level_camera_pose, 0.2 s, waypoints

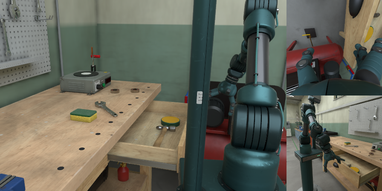R 390 431 1278, -32 94 9, -90 -34 26, 119, tips 0 -70 144, 35 102 129, 12 67 147, -12 67 147, -35 103 129. Camera 562, 0 28 96, 100 -1 0
R598608570468594509410466526119t500500500i500500500m500500500r500500500l500500500

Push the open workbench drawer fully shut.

R601620568462592511412460526119t500499501
